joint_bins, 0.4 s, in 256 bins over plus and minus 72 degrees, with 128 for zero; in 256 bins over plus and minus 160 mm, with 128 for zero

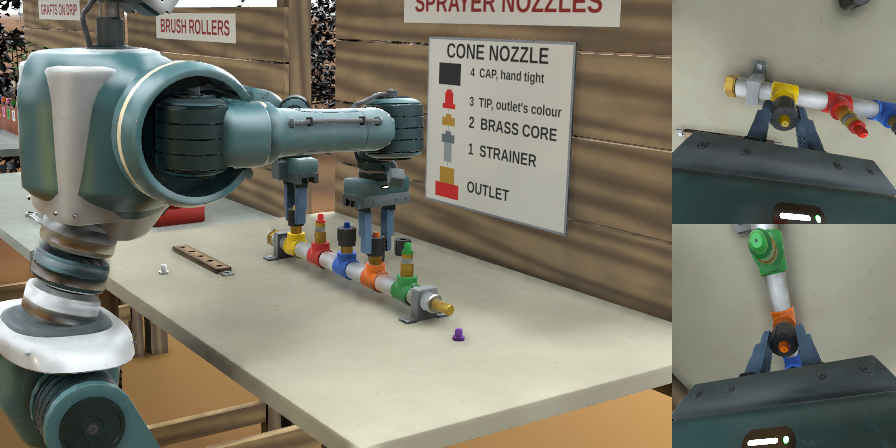R joints 88 1 -96 65 -89 84 -28, 509 44 96, 0 0 -100, -100 -3 0, 32. L joints 98 53 -109 86 -84 78 28, 509 330 97, 0 0 -100, -5 -100 0, 32. Torso joints 392. Base. Camera -441 -1351 499, 52 83 -21, 85 -53 0

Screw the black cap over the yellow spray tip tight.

130 128 126 128 130 127 213 1 129 129 128 129 128 128 44 2 125 128 128 128
